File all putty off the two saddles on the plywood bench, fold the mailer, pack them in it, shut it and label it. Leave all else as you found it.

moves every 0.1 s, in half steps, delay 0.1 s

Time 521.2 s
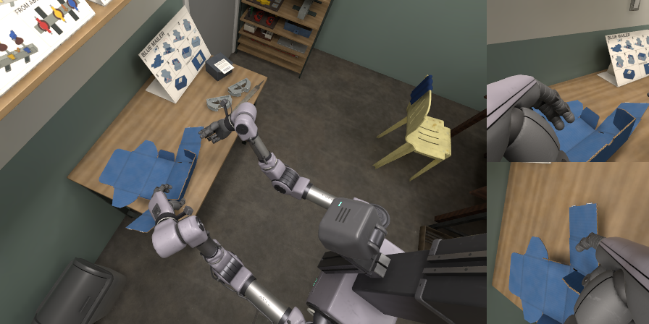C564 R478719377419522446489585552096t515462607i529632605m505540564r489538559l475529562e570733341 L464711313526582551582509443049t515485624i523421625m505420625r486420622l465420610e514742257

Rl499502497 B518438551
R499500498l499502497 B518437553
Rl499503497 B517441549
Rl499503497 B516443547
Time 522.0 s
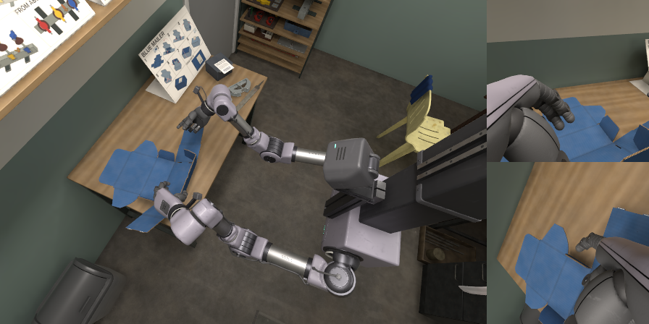C564 R459718383438522425475585547096t515462607i529632605m505540564r489538559l473536554e557733375 L464711318511581557595509469049t515485624i523421625m505420625r486420622l465420610e528742278

B504483514
B502493506
hold
hold
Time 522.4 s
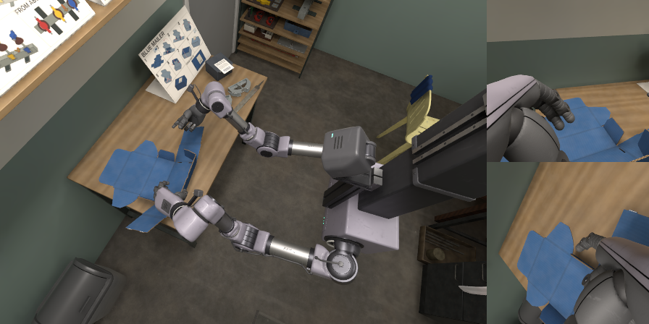C564 R456718383441522422472585545096t515462607i529632605m505540564r489538559l473536554e554733380 L463711319508582557596509474049t515485624i523421625m505420625r486420622l465420610e529741282

hold
hold
hold
hold
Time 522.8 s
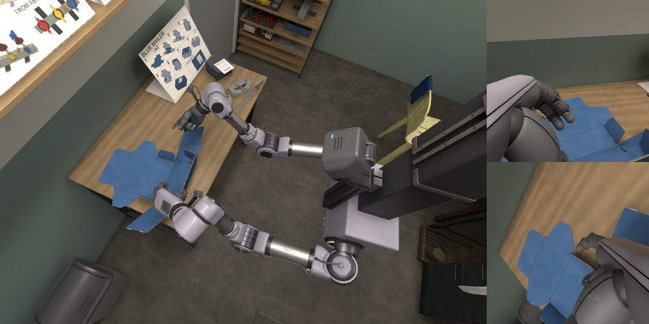C564 R456719383441522422472585545096t515462607i529632605m505540564r489538559l473536554e554733379 L463711318508582557596509473049t515485624i523421625m505420625r486420622l465420610e529741282

hold
R500504500 L500504500
R500518500e500518500 L500518500e500518500
R500534500e500536500 L500536500e500536500
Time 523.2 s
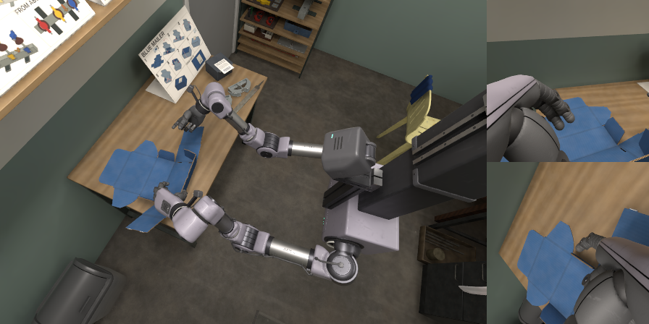C564 R455719383441522422472585545096t515462607i529632605m505540564r489538559l473536554e554733379 L463712318508582557596509473049t515485624i523421625m505420625r486420622l465420610e529742282

R502546499e500544500 L502546499e500546500
R500546500e502546499 L500546500e502546499
R500544500e500544500 L500544500e500544500
R500532500e498536501 L500534500e498536501
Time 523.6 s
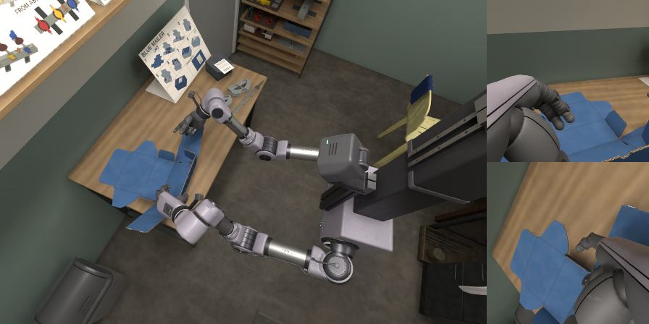C564 R456728383441522422472585545096t515462607i529632605m505540564r489538559l473536554e554742379 L463721318508582557596509474049t515485624i523421625m505420625r486420622l465420610e530751282

R500516500 L500516500
hold
hold
hold
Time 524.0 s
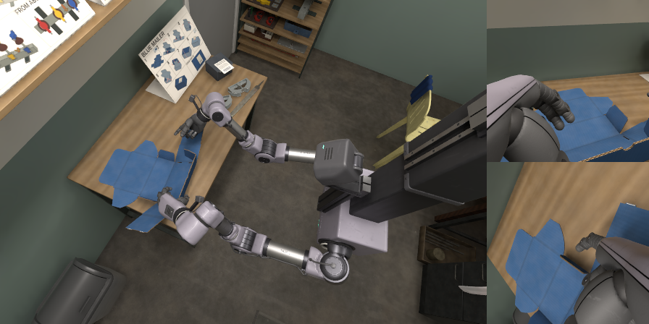C564 R456732383441522422472585545096t515462607i529632605m505540564r489538559l473536554e554747379 L463725318508582557596509473049t515485624i523421625m505420625r486420622l465420610e529755282

hold
L503516520499500498500t500499500i500501500m500501500r500501500
L507532540499500496500t500495500i500504500m500504500r500505500l501503500
L507538548499500496500t500492500i499508500m500508500r501508500l501506500
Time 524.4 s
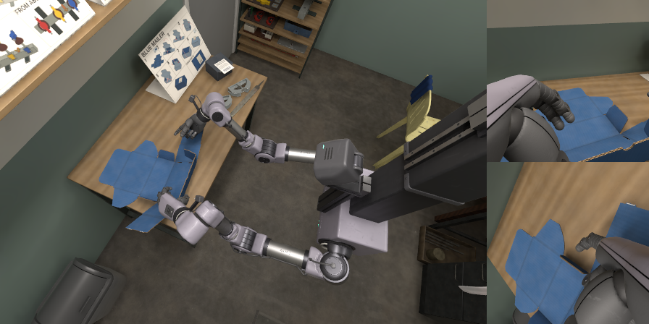C564 R455733383441522422472585545096t515462607i529632605m505540564r489538559l473536554e554747379 L464726320508582557596509474049t515485624i523421625m505420625r486421622l465420610e530756284

L507536548499500496500t500490500i499510500m500510500r501510500l502509500
L508534543t500497499i500501500m500501500r500505500l501506500
L507536542499500498500t501484496i499507498m500504499r500505500l501506500
L505538534t500499500i500502500m500502500l500500499
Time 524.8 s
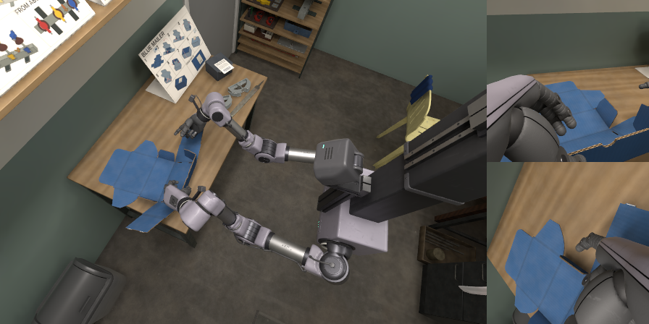C564 R456733383441522422472585545096t515462607i529632605m505540564r489538559l473536554e554747379 L465735330511582557596506473032t515476624i523429625m505429625r487430622l467428610e535760292

L503540520t500499501i500503500m500504500l501503500
L504540513i500501501m500503501
L503538510t501487497i500506499m500503499
L502524508t499500500i500500501m500501500
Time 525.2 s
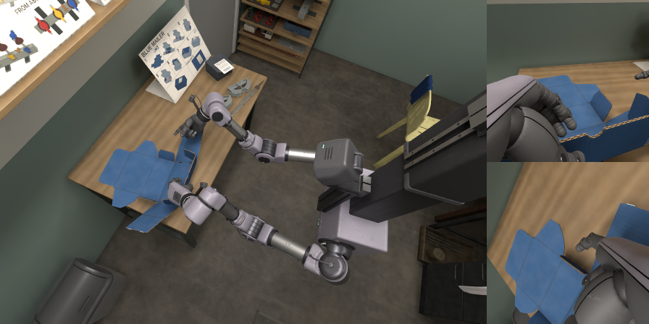C564 R456733383441522422472585545096t515462607i529632605m505540564r489538559l473536554e554747379 L466743336511582556596505473025t515473624i522432625m505432625r487433622l467431610e540764296

Lt500503500i500500501m500501500
Li500498501
Lt500503501
hold
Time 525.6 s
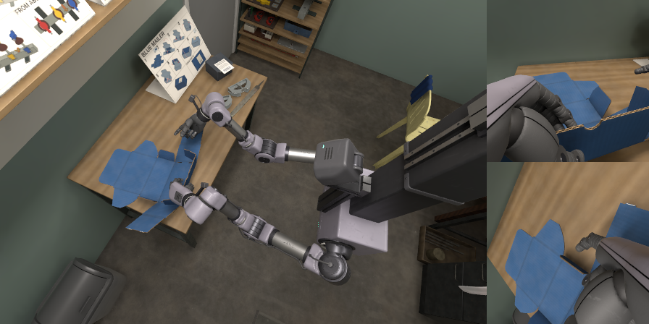C564 R456733383441522422472585545096t515462607i529632605m505540564r489538559l473536554e554747379 L467746337511582557596505473023t515472624i522433626m505434625r487433622l468432610e542766296

hold
hold
L499500498
hold
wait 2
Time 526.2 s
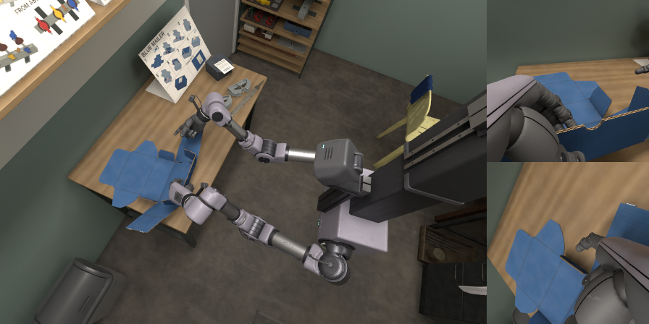C564 R456733383441522422472585545096t515462607i529632605m505540564r489538559l473536554e554747379 L467746336511582556596505473024t515473625i522433626m505434625r487433622l468432610e542766296

Lt500496500i500505500m500503500r500504500l501504500
Lt500494500i499507500m500505500r501506500l501506500
Li499507500m500505500l501506500
Lt500495500i499507499m500505500r501506500l501506500
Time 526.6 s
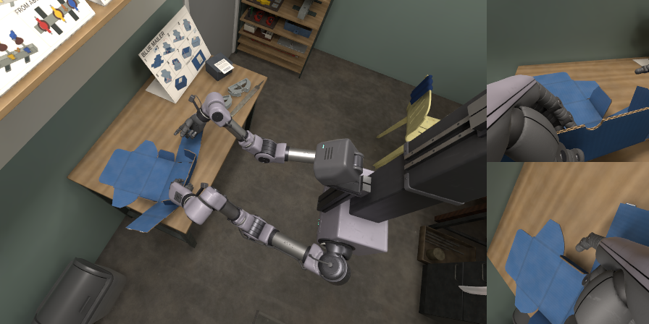C564 R456733383441522422472585545096t515462607i529632605m505540564r489538559l473536554e554747379 L467746336511582556596505473015t515469625i522438626m505438625r488438622l469437610e542766296

Lt500495500i499507499m500505500r501506500l501506500
Lt500495500i499506500m500505500r501506500l501506500
Lt500495500i500505500m500505500r501506499l501507499
Lt500494500i500504500m500505500r500505499
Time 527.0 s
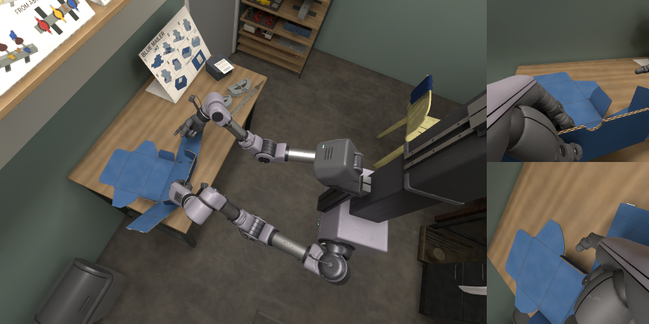C564 R456733383441522422472585545096t515462607i529632605m505540564r489538559l473536554e554747379 L467746336511582556596505473003t515463625i521446626m505444625r489445622l470444610e542766296

Lt500500499m500505500
Lt501493497i500504498m500500499r500505500l501503500
L498500501t501486495i499507497m500501498r500501500
Lt502480493i499509496m500501498r500502499
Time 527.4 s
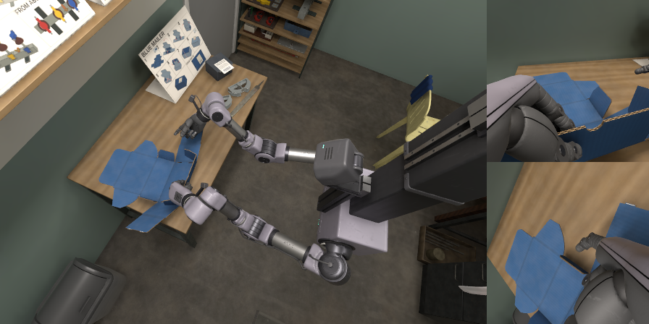C564 R456733383441522422472585545096t515462607i529632605m505540564r489538559l473536554e554747379 L467746336511582556596505473000t515463624i521448625m505447625r489449622l471449609e542766296

Lm500502499r500503499
Lm500503499r500503499
Lt502483494
Lr500503498
hold
L506508498499498496500t504473487i499515493m500505497r500504498l500502499
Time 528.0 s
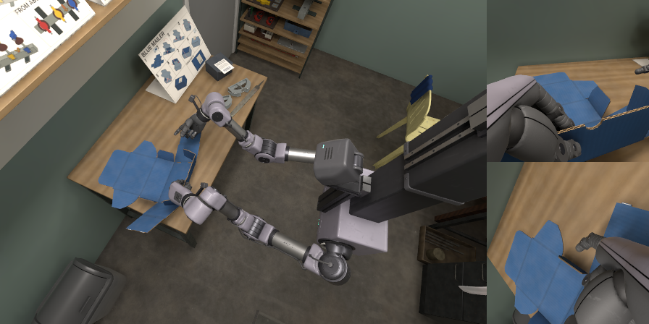C564 R456733383441522422472585545096t515462607i529632605m505540564r489538559l473536554e554747379 L466746336511582556596505473000t515461624i521448625m505447624r489448622l471449609e542766296

L513522496498498494500t506462478i498521489m500508495r500505498l500503499
L517536495498500492500t506461478i498522489l500503499
L515540496498500492500t506462478m500509496l500501500
L512538497498500492500i498523488r500506497l499501500
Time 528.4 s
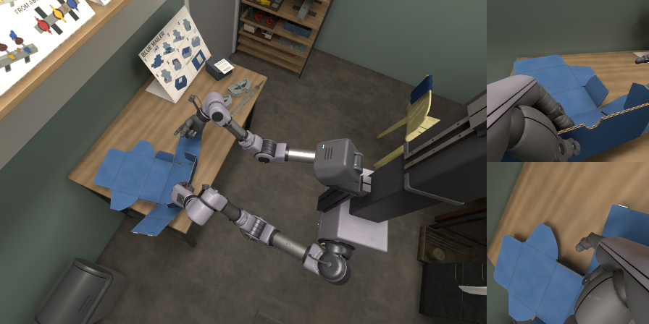C564 R456733383441522422472585545096t515462607i529632605m505540564r489538559l473536554e554747379 L469752336514582555596501474000t515460624i521448625m505448624r489449621l471450609e543769296

L509540495497500490500l499502499
L507540496497500490500l500503499
L506542498498500492500l499502499
L504534499498500494500
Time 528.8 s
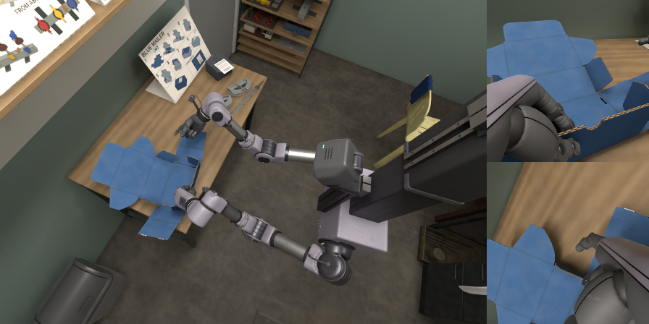C564 R455733383441522422472585545096t515462607i529632605m505540564r489538559l473536554e554747379 L471760335519582554596495473000t515460624i521449625m505448624r489449621l471450609e546773295

hold
Li498522489r500505498l499500500
hold
hold
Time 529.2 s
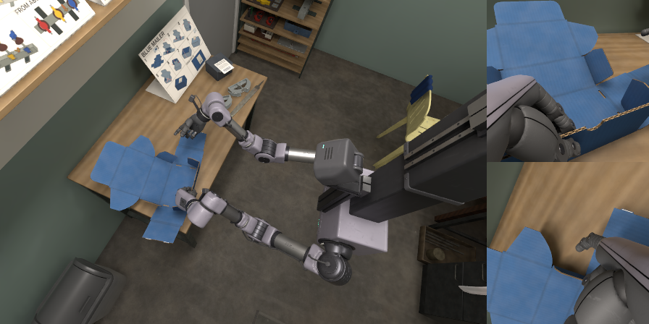C564 R455733383441522422472585545096t515462607i529632605m505540564r489538559l473536554e554747379 L472763335521582554596493473000t515460624i521449625m505448624r489449621l471450609e547775295

L500502500500506500500l499501500
L498502501500512500500l499501500
L498504501499508498500
L498508501
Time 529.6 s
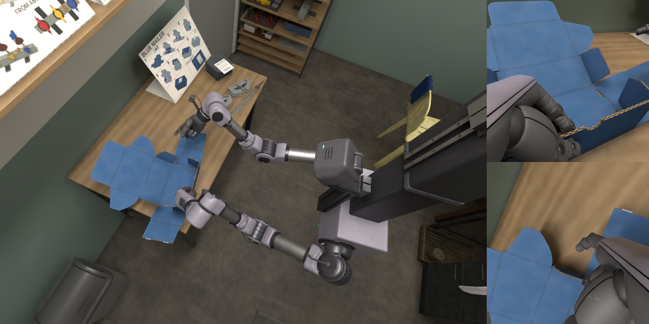C564 R456733383441522422472585545096t515462607i529632605m505540564r489538559l473536554e554747379 L472764335523582553595494468000t515460624i521448626m505448624r489449621l471450609e546774294

L498508501
L494508502
L492508502
L492508502
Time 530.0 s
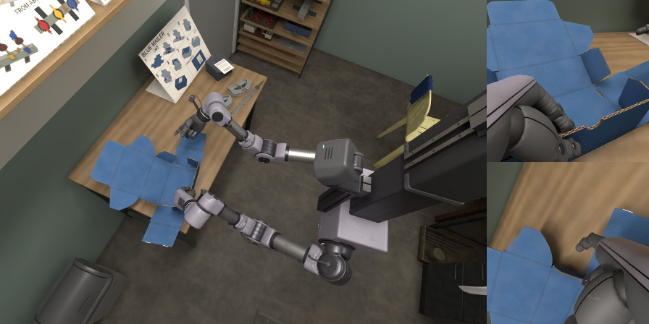C564 R456733383441522422472585545096t515462607i529632605m505540564r489538559l473536554e554747379 L471764335523582553595493468000t515461624i521449625m505449624r489450621l471451609e545774293

R500500500
L499510502
hold
hold
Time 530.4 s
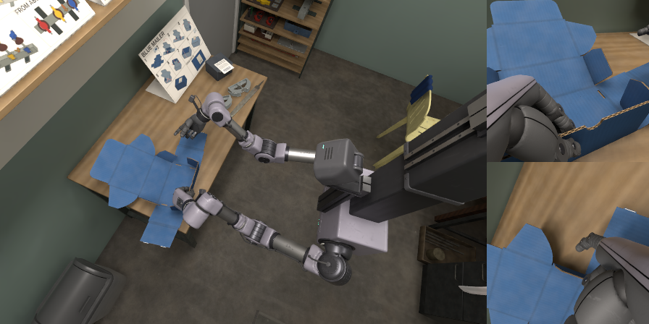C564 R455733383441522422472585545096t515462607i529632605m505540564r489538559l473536554e554747379 L470764335523582553595493468000t515461624i521449625m505449624r489450621l471451609e545773293

R465530500502498499500
R431562499502494501500
R428578493502494501500
R443578491501496502500
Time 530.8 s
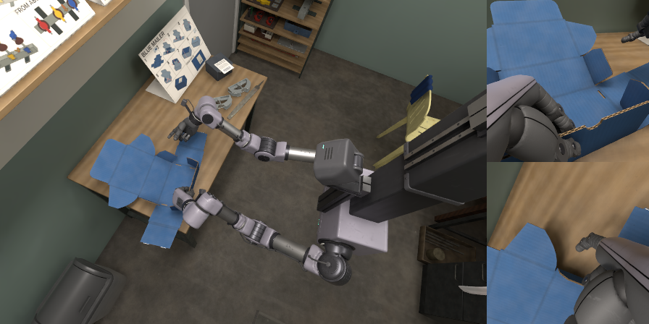C564 R446742382444523420470584545096t515462607i529632605m505540564r489538559l473536554e552742379 L470764335523582553595493468000t515461624i521449625m505449624r489450621l471451609e545773293

R465560481501498502500
R483534469
R490520465
R492518465
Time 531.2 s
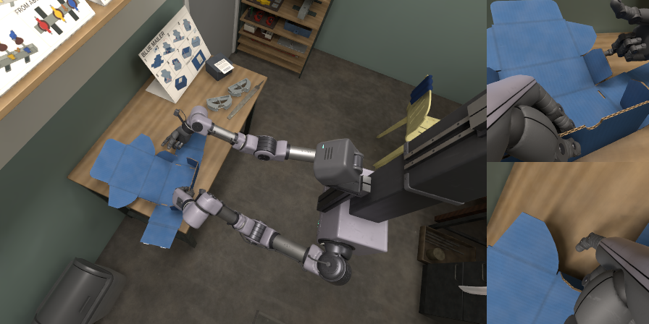C564 R439752377445522419469584545096t515462607i529632605m505540564r489538559l473536554e551736377 L469764335523582553595493468000t515461624i521449625m505449624r489450621l471451609e545773293

R493516467
R492516465
R492518463
R492516465
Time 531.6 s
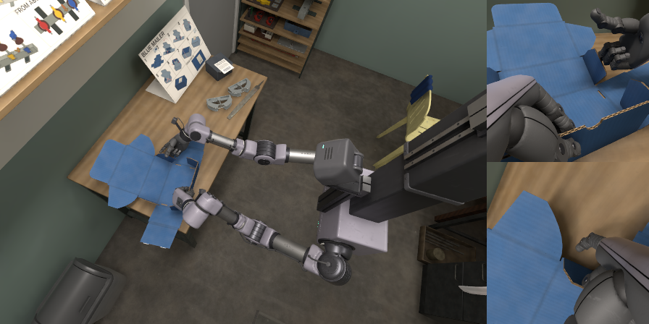C564 R437756369445523420469584545096t515462607i529632605m505540564r489538559l473536554e551737372 L469764335523582553595493468000t515461624i521449625m505449624r489450621l471451609e545773293

R492516465
R495516466
R496510478m500501500
hold
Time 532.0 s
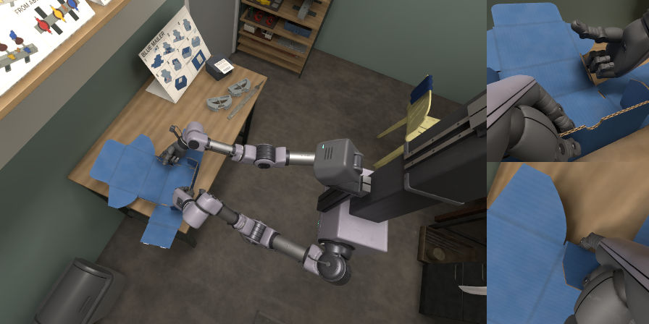C564 R436759362445523420469584545096t515462607i529632604m505540564r489538559l473536554e550738368 L469764335523582553595493468000t515461624i521449625m505449624r489450621l471451609e545773293

R501502498
hold
Rm500499501
R502500499500498500500
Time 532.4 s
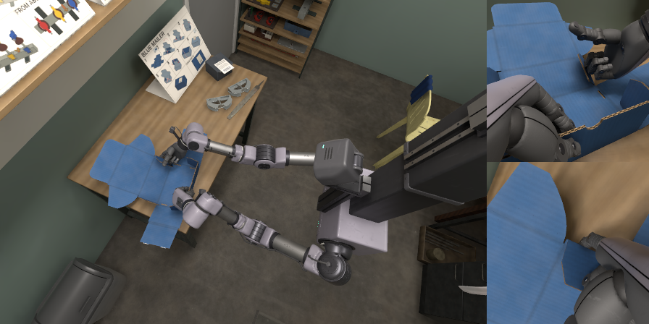C564 R436759362445523420469584545096t515462607i529633604m505541564r489538559l473536554e550738367 L469764335523582553595493468000t515461624i521449625m505449624r489450621l471451609e545773293

R512494497504492501500m500498501
R524486495509484502500m500499500
R528486494511478501500m500500499
R526492497511474501500i500499501m500501498
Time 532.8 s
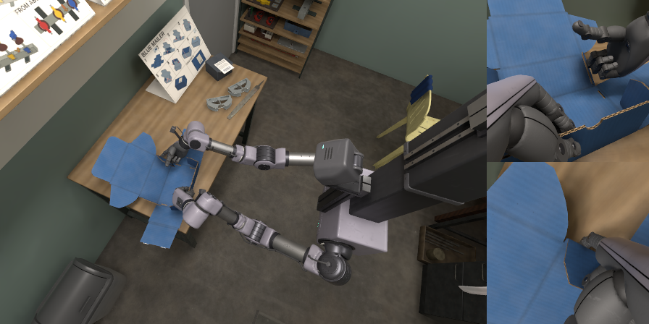C564 R439757361451526417464581546096t515462607i529633603m505539565r489538559l473536554e551740368 L469764335523582553595493468000t515461624i521449625m505449624r489450621l471451609e545773293

R523496500511474503500m500502498
R521498502512474505500m500502498
R521500500512476505500m500502500
R521502502512476505500m500501501
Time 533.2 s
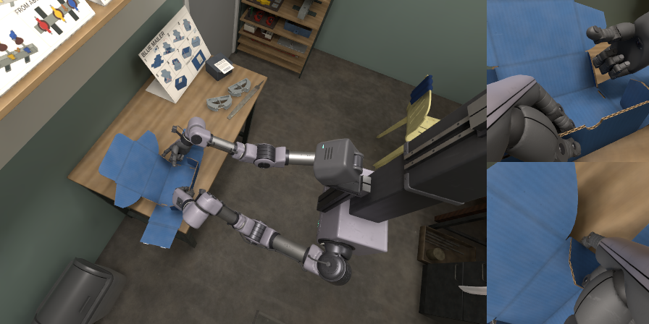C564 R444757361467533412453576546096t515462607i529634603m505541562r489538559l473536554e551740370 L469764335523582553595493468000t515461624i521449625m505449624r489450621l471451609e545773293

R519504503512474505500m500499503
R518502503512474505500m500498504
R518502505512476505500m500498502
R520502505512476505500m500499499
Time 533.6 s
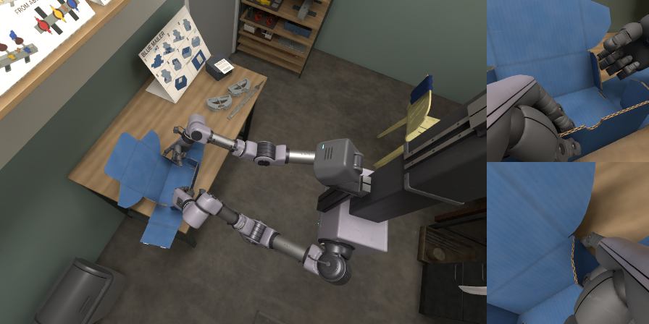C564 R449758362482541410442569543096t515462607i529634603m505540566r489538559l473536554e551738372 L469764335523582553595493468000t515461624i521449625m505449624r489450621l471451609e545773293

R518504505512474505500m500500498
R517504508510474507500
R517502508510474507500
R519504507510476507500
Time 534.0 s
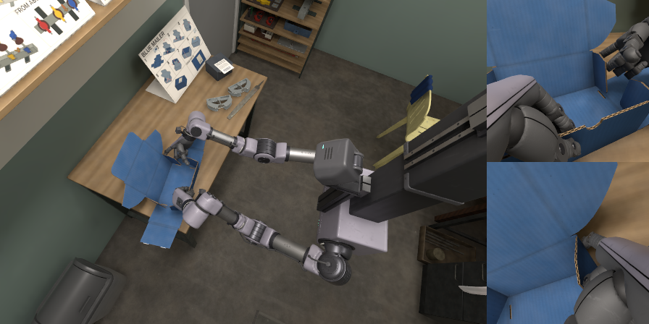C564 R453759364497548412431563536096t515462607i529634603m505540564r489538559l473536554e550736374 L469764335523582553595493468000t515461624i521449625m505449624r489450621l471451609e545773293

R519504507511478509500
R521506507512478513500 Lt507461478
R521508507513480515500
R520508505513482517500
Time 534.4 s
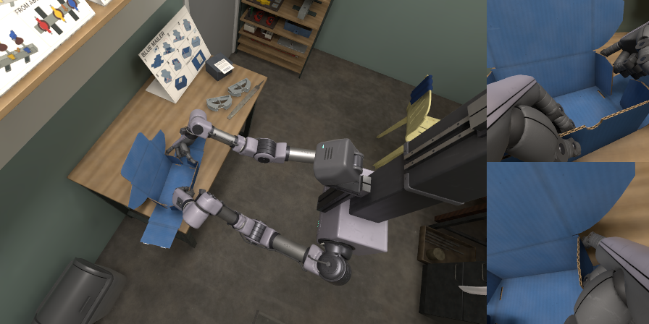C564 R458760366507556417421553529096t515462607i529634603m505540564r489538559l473536554e551737375 L469764335523582553595493468000t515461624i521449625m505449624r489450621l471451609e545773293

R515506502508488512500
hold
hold
hold
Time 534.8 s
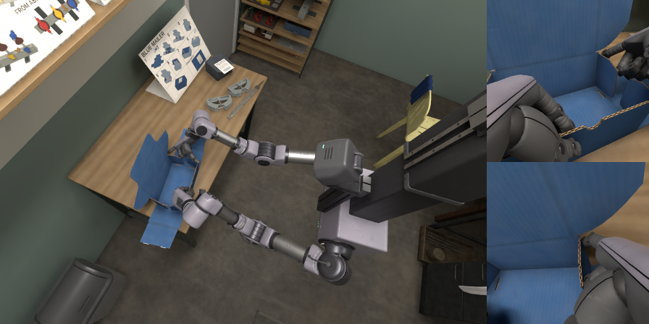C564 R460761366509560421415546526096t515462607i529634603m505540564r489538559l473536554e552745375 L469764335523582553595493468000t515461624i521449625m505449624r489450621l471451609e545773293

R500504494502502506500
R503508489506504513500 L499508502
R504510486506506515500
R504510486504506515500 L499510502
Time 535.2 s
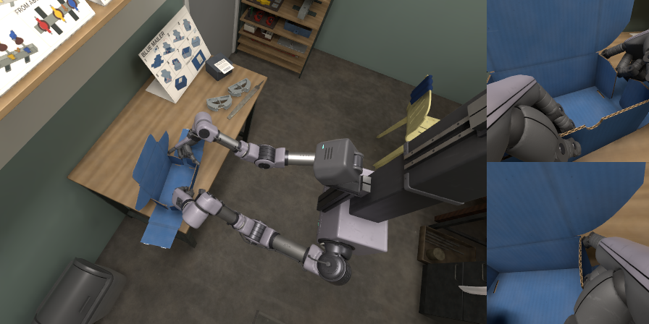C564 R460762365503562422413541529096t515462607i529634603m505540564r489538559l473536554e553749373 L469764335524582553595493468000t515461624i521449625m505449624r489450621l471451609e544773293

R503510487505504517500
R503510487506504515500m500501500
R505510488505502511500m500501500r500499500 L501508502
R506510492502500508500
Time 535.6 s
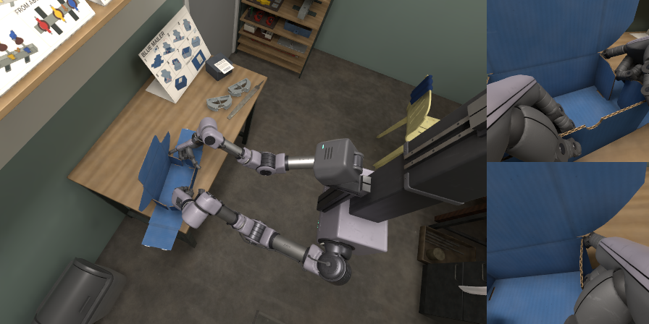C564 R460763364493566425411530535096t515462607i529634603m505541563r489538559l473536554e556759369 L469764335524582553595493468000t515461624i521449625m505449624r489450621l471451609e544773293

R506512492500498506500m500499502
R506514492500498506500m500497502
R506514492501498504500m500496503
hold
